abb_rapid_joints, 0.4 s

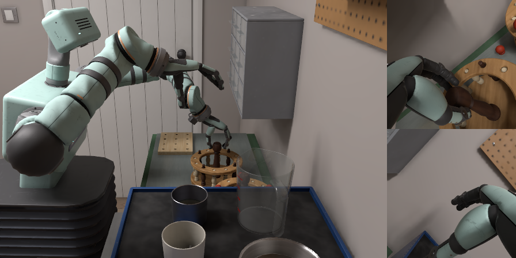R joints 91 92 -34 124 103 -87 77, 496 -236 444, 42 8 -90, 89 17 43, 81, tips 13 -10 103, 18 89 104, 3 90 105. L joints 96 52 -78 108 85 -98 121, 561 94 154, 0 -1 -100, -99 -15 0, 35, tips 13 -15 105, 20 -63 105, 6 -63 105. Torso joints 180. Base. Camera 484 -1071 710, -1 92 -39, 100 1 0
T_ROB_R: MoveAbsJ [91.1,92.3,-33.5,123.9,103.2,-87.3,76.6], vmax, fine, tool0;
T_ROB_R: g_MoveTo 80.6;
T_ROB_R: Set_thumb [12.6,-10.4,103.3];
T_ROB_R: Set_index [17.8,89.0,104.3];
T_ROB_R: Set_middle [3.4,89.7,105.3];
T_ROB_L: MoveAbsJ [96.1,51.5,-78.4,108.2,84.7,-97.6,120.7], vmax, fine, tool0;
T_ROB_L: g_MoveTo 35.4;
T_ROB_L: Set_thumb [12.6,-15.2,104.6];
T_ROB_L: Set_index [20.3,-63.3,105.4];
T_ROB_L: Set_middle [5.6,-63.2,105.2];
Set_torso [180.2];
Set_base [0.0,0.0,0.0];

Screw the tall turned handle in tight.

T_ROB_R: MoveAbsJ [91.2,92.2,-33.6,123.8,103.2,-87.3,76.6], vmax, fine, tool0;
T_ROB_R: Set_thumb [12.6,-10.3,103.3];
T_ROB_R: Set_middle [3.4,89.6,105.3];
T_ROB_L: MoveAbsJ [104.0,44.0,-86.3,101.0,100.5,-114.1,152.7], vmax, fine, tool0;
T_ROB_L: g_MoveTo 25.1;
T_ROB_L: Set_thumb [12.3,-17.5,104.7];
T_ROB_L: Set_index [20.3,-54.7,105.4];
T_ROB_L: Set_middle [5.6,-54.7,105.2];
Set_base [-0.1,0.0,0.0];
